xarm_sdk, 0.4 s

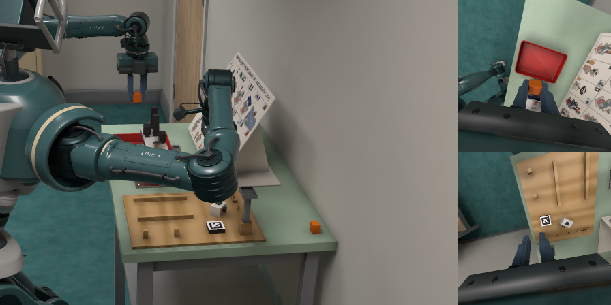R 368 -302 187, 0 0 -100, 50 86 0, 18. L 518 204 180, 0 -1 -100, 90 -43 0, 23. Base. Camera -681 -1425 930, 64 65 -41, 74 -67 7
right.set_servo_cartesian([367.8, -301.9, 187.4, 179.8, 0.2, 149.9])
right.set_gripper_position(141)
left.set_servo_cartesian([517.9, 203.7, 180.3, 179.8, 0.3, 64.4])
left.set_gripper_position(181)
base.move(0.0, 0.0, 0.0)

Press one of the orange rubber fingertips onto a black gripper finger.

right.set_servo_cartesian([368.0, -301.8, 188.0, 179.8, 0.2, 149.9])
left.set_servo_cartesian([490.3, 112.7, 240.4, 180.3, 0.3, 60.1])
left.set_gripper_position(2)
base.move(0.0, 0.1, 0.0)
